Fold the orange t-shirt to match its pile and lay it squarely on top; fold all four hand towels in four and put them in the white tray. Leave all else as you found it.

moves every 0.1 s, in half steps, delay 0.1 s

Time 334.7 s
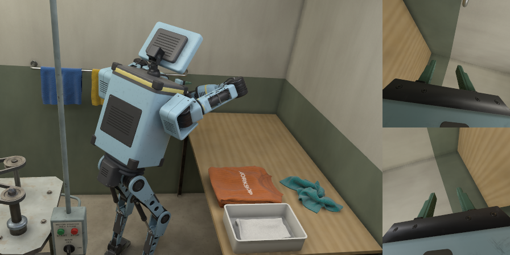C528 R551716764560517578489598487050e576669696 L514716792559517579511402513050e425698805

B493528582
B494528583
B494528583
B494528582
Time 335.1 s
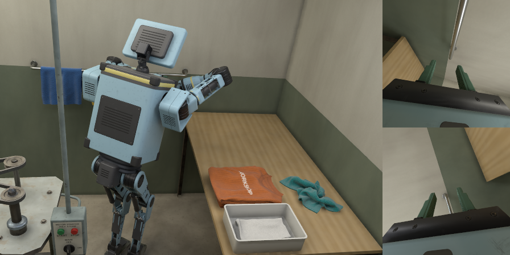C528 R515716790539517591492599485050e556669730 L472716808538517591507401516050e383698799

B493528581
B494527578
B494526575
B495524571
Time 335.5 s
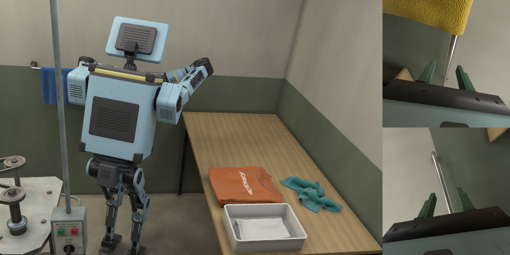C528 R475716805516517597496599483050e530669756 L429716812515517597503401517050e345698782

B495522566
B496520560
B496519554
B497517548
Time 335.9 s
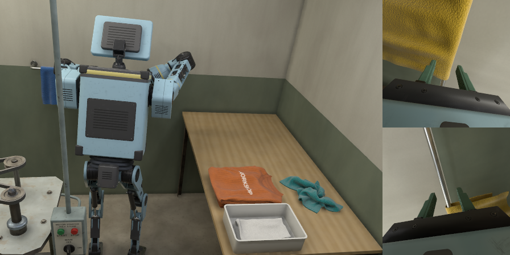C528 R441716810497517598500599483050e505669772 L395716808496517598500401517050e319698764

B497514540
B498511532
B499508524
B499505516
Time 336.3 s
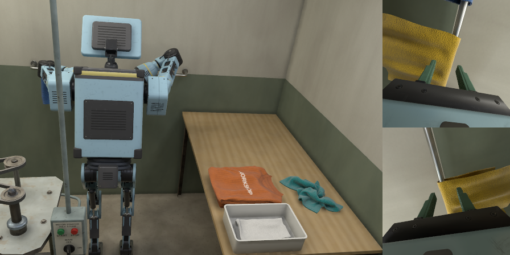C528 R420716810485517597502599483050e491669779 L375716803485517597498401517050e306698752

B499503508
hold
hold
hold
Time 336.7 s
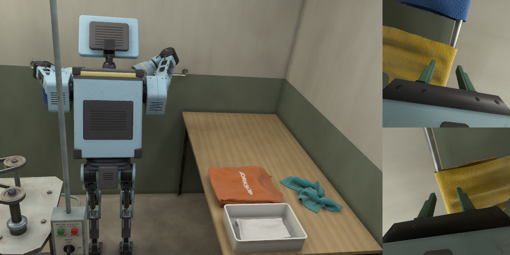C528 R417716809483517597502599483050e489669780 L371716802483517597497401517050e305698750

hold
hold
R500500500503500500500 L500500500503500500500
R501502501506500500500 L501502501506500500500
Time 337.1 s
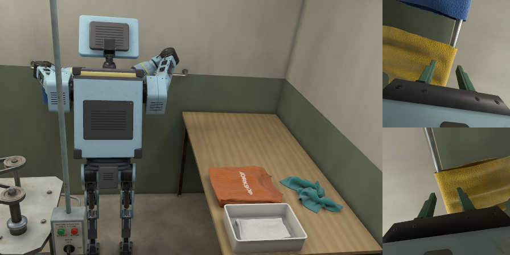C528 R417716809483516597502599484050e489669780 L371716802483516597497401516050e305699750

R500504506509500503500 L502504507509502503500
R500504508511500503497 L502504510511502503497
R500504511513500501500 L500502514513500501500
R499502516513502501500 L502502516513500501500
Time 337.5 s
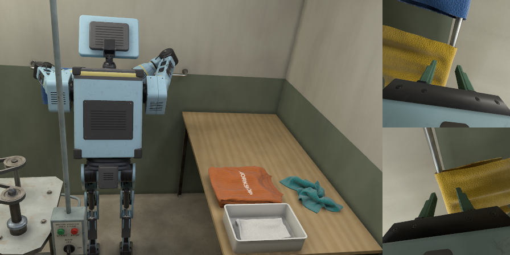C528 R417717811483509598501600491047e487671781 L372717804483509598499400509047e305700750

R499500518513502501500 L499502518513502501500
R498500520514500503500 L498502520514502503500
R498498523514500503500 L498500523514502503500
R496498524513500501497 L499498524513502501497
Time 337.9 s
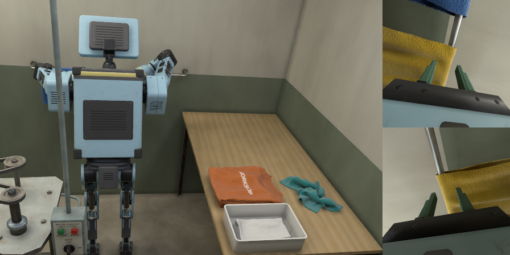C528 R417717816484498599500600502047e485674782 L371717808484498599501400498047e305702750

R495498526513500501500 L498496528513500501500e503498503
R495498528511500503500 L495496528513500501500e503494503
R495498526509500503500e503520506 L496496527510500501500e501498501
R498496520507500501500e510520504 L496498521507500501500
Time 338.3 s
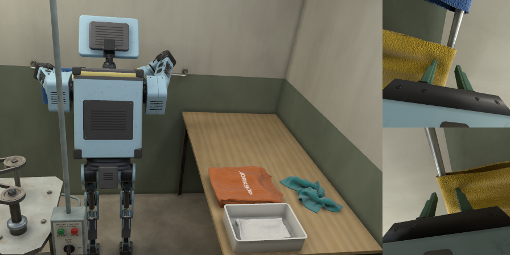C528 R416716821484490598498599510044e484676783 L370716814484489598502401489044e306701751

R500498511e504512501
Re500504500
hold
R500500500500500500500
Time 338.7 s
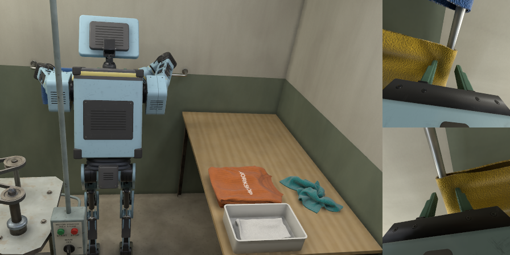C528 R416716823484488598498599512044e485678783 L370716815485488598502401488044e306702751

hold
hold
hold
R500500500500500500497 L499500501500500500497
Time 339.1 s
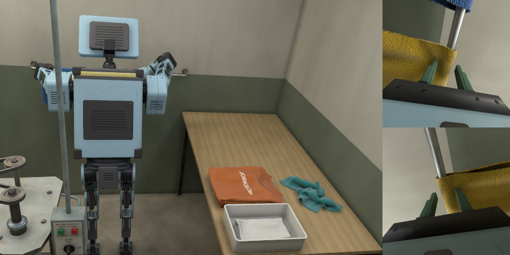C528 R416716823484488598498599512044e485678783 L370716815485488598502401488044e306702751

hold
R500500500500500500497 L500500500500500500497
R500500500500500500497
L500500500500500500496
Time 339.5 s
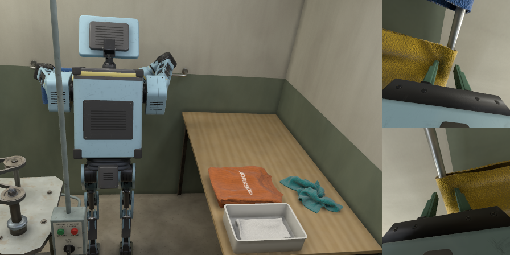C528 R416716823484488598498599512038e485678783 L370716815485488598502401488038e306702750

R500500500500500500497 L500500500
hold
hold
R500500500500500500497 L500500500500500500497
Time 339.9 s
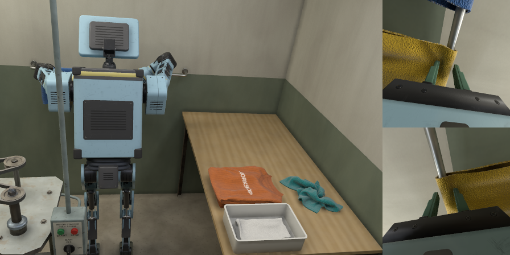C528 R416716823484488598498599512035e485678783 L370716815485488598502401488034e306702750

hold
R500500500500500500497 L500500500500500500497
hold
R500500500500500500497 L500500500500500500497
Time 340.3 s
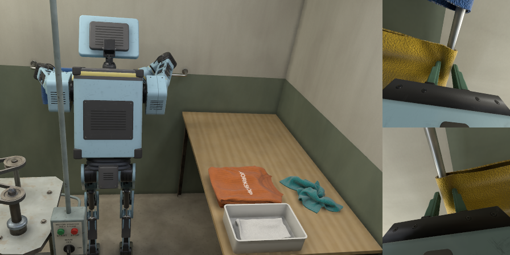C528 R416716823484488598498599512029e485678783 L370716815485488598502401488028e306702750

hold
R500500500500500500497 L500500500500500500497
hold
R500498500501500501497 L500500500500500500497
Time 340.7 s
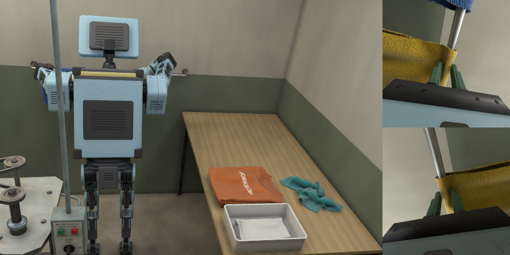C528 R416716823484488598498599512024e485678783 L370716815485488598502401488023e306702750

hold
R499498501500500500497 L500500500500500500497
hold
R499498501501500499497 L500500503500500500497
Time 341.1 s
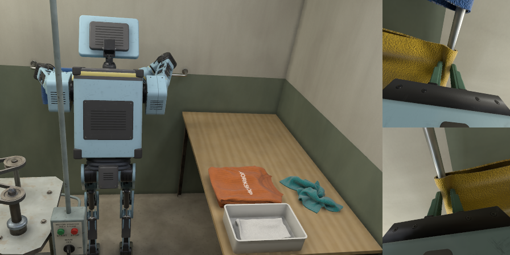C528 R416716823484489598498599511021e485678783 L370716815485488598502401488020e306702750

L500500503500500500497
R499498501501500501497 L500498503500500500497
hold
R500498503501500501497 L500498503500500500497
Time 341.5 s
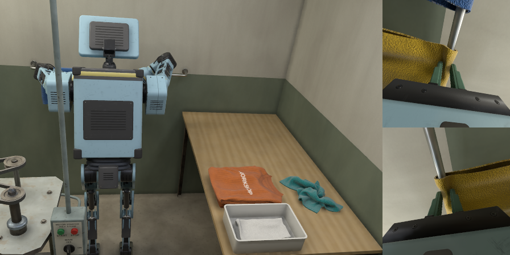C528 R416717822484488598498599512020e485678783 L370716815484488598502401489019e306702750

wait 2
L500500503501500501497
hold
L499498504500500500497
hold
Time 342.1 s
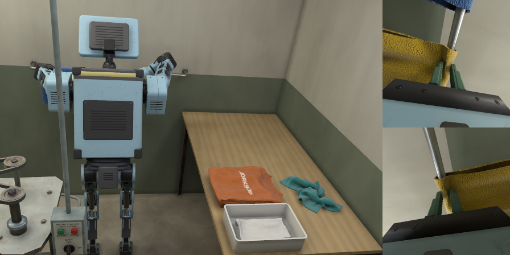C528 R416717822484488598498599512020e485678783 L370716815484488598502401488019e306702751

L499498504501500499497
hold
L499498504501500501500
hold
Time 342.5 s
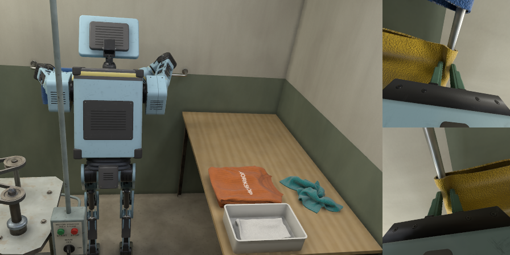C528 R416717822484488598498599512020e485678783 L370716815485488598502401488019e306702750

hold
R500498500500500500495e503506500 L500498503500500500495
Re507512501 L499498501
R500496500e510516501 L500498503500500500495
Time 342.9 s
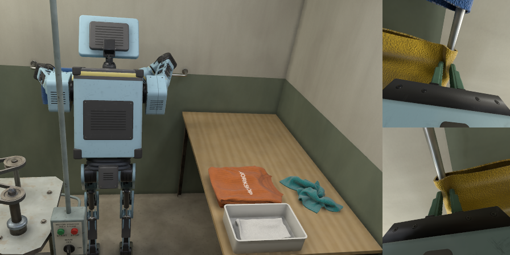C528 R416717822484489598498599511017e486679783 L370717814485488598502401489015e306702750

R500498500503500500495e511518503 L500498503
L500498503503500500496
R501498501501500501496 L499498501
R501498501 L499498501500500500497
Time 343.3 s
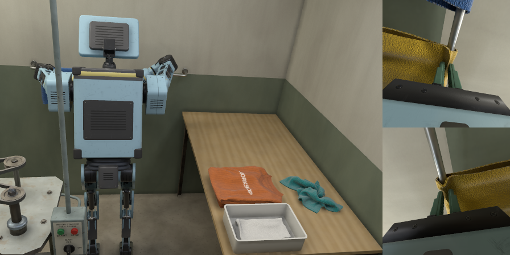C528 R416717821484488598498599511011e487682783 L370717814485488598502401488010e306702750

R501498501501500501497 L499498501500500500500
R500500500 L500500503500500500497
R500502500500500500497 L500500500
hold
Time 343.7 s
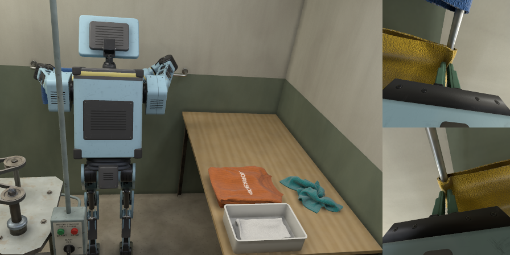C528 R416716821484488598498599512005e487682783 L370716813485488598502401488006e306702750

R500502500 L500500500
R500502497 L500502497
R500502497 L501502496
R500500497500500500505 L500502497500500500505
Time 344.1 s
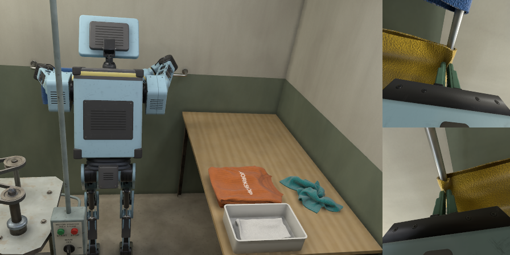C528 R416717820484488598498599512005e487682784 L370717813485488598502401488006e306702750

R501500496 L500500497
R501500496 L501500496
R501500496 L501500496
R501500496 L501500496
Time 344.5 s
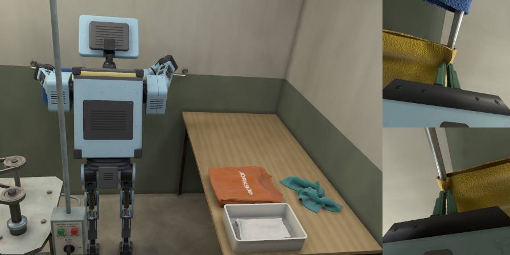C528 R416717819484488598498599512005e487682784 L371717812484488598502401488006e306703750

R501500496 L501500496
R500500494 L501500496
R500500494 L501500496
R500500494 L500500494
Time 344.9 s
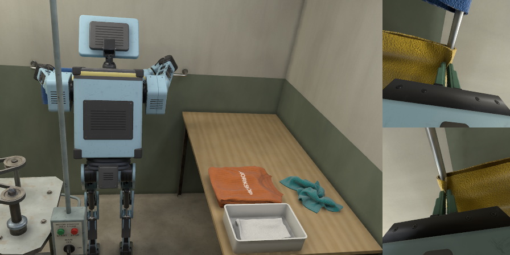C528 R416717818484488598498599512005e487682784 L371717811484488598502401488006e306703750

R501500496 L500500494
hold
hold
hold
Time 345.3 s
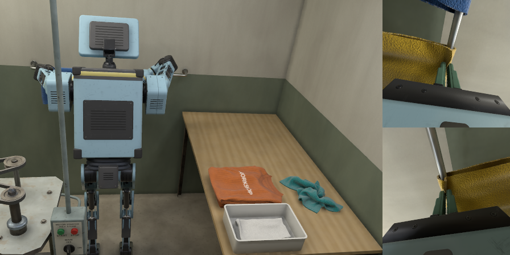C528 R416717818484488598498599512005e487682784 L371717811485488598502401488006e306703750

hold
hold
hold
hold
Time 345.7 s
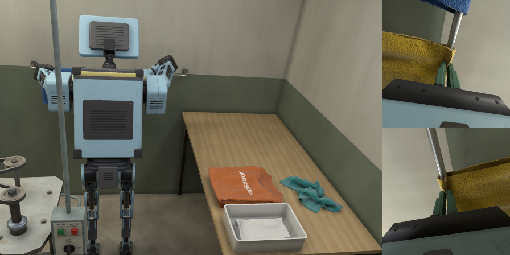C528 R416717818484488598498599512005e487682784 L371717811485488598502401488006e306703750

R500490497499500499490 L501490496499500499490
R500480492496500499500 L503480491496500499500
R501470487493500499500 L503468489493500499500e497474500
R504464487491500497500e514468491 L501462487492500500500e496468499
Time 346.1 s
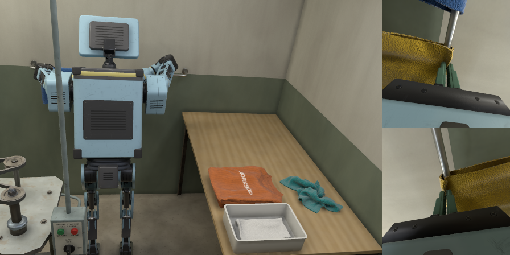C528 R416713816484491598499600509005e489680783 L371713809484491598501400491005e305700750

R504454490489500497500e518458487 L501454490489500500500e493466496
R500446492486500497500 L503446491487500499500e496464496
R500444494486500497500 L501442493486500497500e494460494
R501444496486500497500 L499442496486500497500e496458493
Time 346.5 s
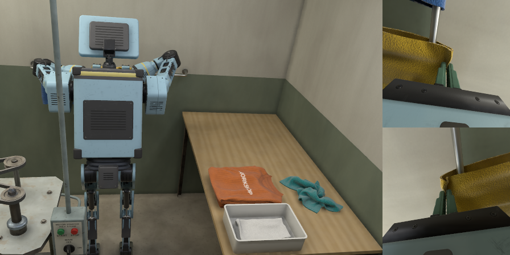C528 R417702815484501599500600499005e493671779 L371702807484501599500400501005e304692749

R501442499486500497500 L500442497486500497500
R501440499487500496500 L501440499486500497500
R501440499487500496500 L501440499486500497500
R500442497486500497500 L500440500486500500500
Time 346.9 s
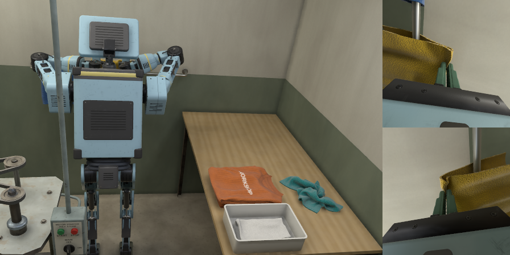C528 R417689814484511598502599489004e499663775 L372689807485512598498401511005e304684748

R499442499486502497500e517460477 L499440499486498500500
R500440500486500497500 L500440497486498497500
R500440497486500497500 L501440496486500497500
R501444496484500496500 L501442496486500497500
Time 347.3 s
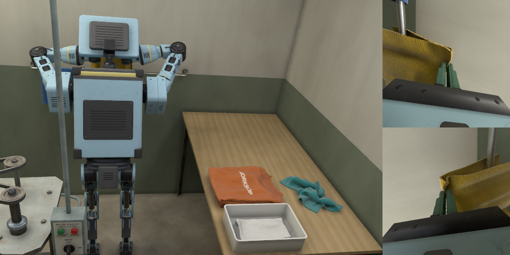C528 R417676813484522596503598478004e501656770 L372676806485523596497403522005e305676746

R501440496486500497500 L501440496487500499500
R501440496486500497500 L501440496487500499500e511456491
R501442493489502497500e498470479 L501442493487500499500
R501444493489502497500e497470480 L500444492489500497500
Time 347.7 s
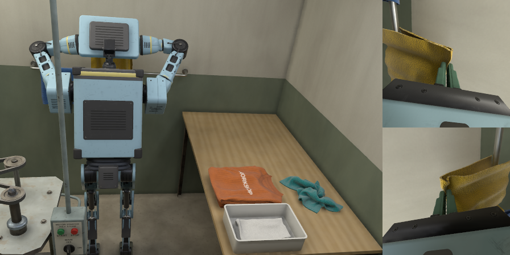C528 R417664812485532593505595468004e502650766 L372664805485532593495405532005e307667745

R501448493489500497500e497476483 L500448492489500497500
R500458494490500499500e496482487 L500458494490498499500
R501468496493500499500 L501466496493498499500
R501474496496500499500 L503472497496500499500
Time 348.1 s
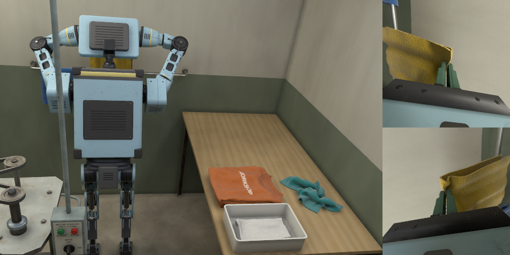C528 R417654811485539591506592461004e501645763 L372654803485539591494408539005e310661743

R500488497496500499500 L500486497
R499496499
hold
hold
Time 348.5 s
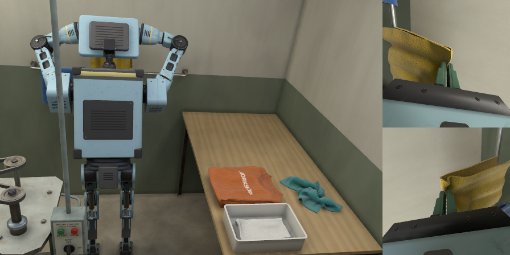C528 R417652810485541590507591460004e501645762 L372652803486540591493408540005e310660743

L501500501497500500500
hold
L500500500500500500500
hold
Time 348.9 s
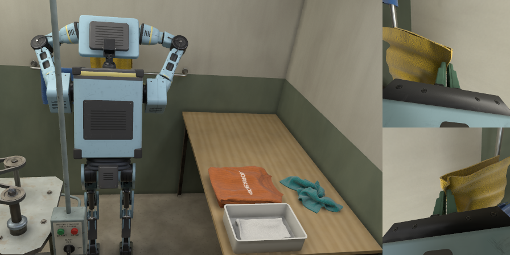C528 R417652810485541590507591460004e501645762 L372652803486541590494409540005e311660743

hold
hold
hold
hold
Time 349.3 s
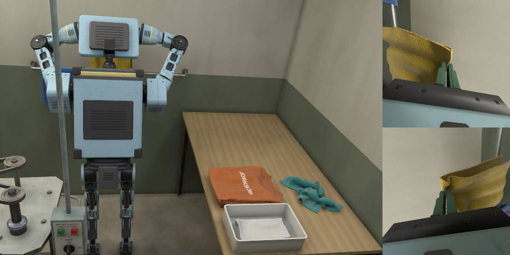C528 R417652810485541590507591460004e501645762 L372652803486541590494409540005e310660743

hold
hold
hold
hold
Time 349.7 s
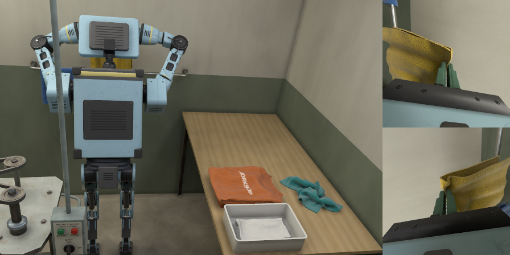C528 R417652810485541590507591460004e501645762 L372652803486541590494409540005e310660743

hold
hold
hold
hold
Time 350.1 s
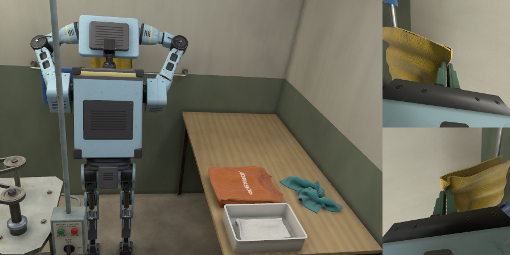C528 R417652810486541590507591460004e501645762 L372652803486541590494409540005e310660743

hold
hold
hold
hold
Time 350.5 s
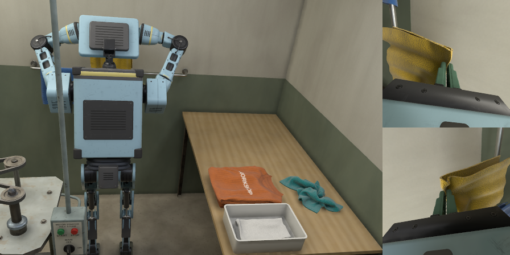C528 R417652810486541590507591460004e501645762 L372652803486541590494409540005e310660743

hold
hold
hold
hold
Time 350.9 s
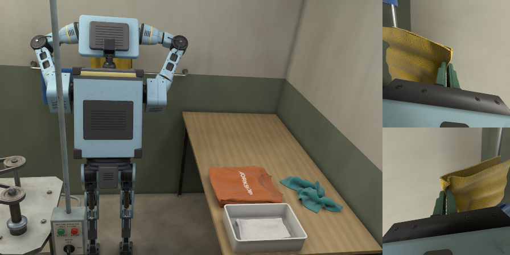C528 R417652810485541590507591460004e501645762 L372652803486541590494409540005e310660743

hold
hold
hold
hold
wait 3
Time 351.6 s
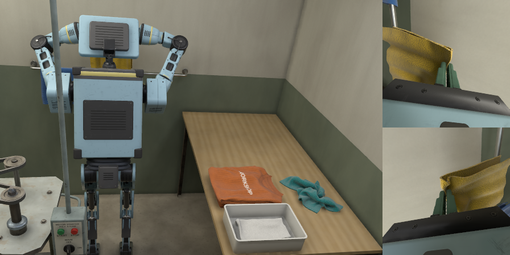C528 R417652810485541590507591460004e501645762 L372652803486541590494409540005e310660743

hold
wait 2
B501499496
B502498490
B504496483
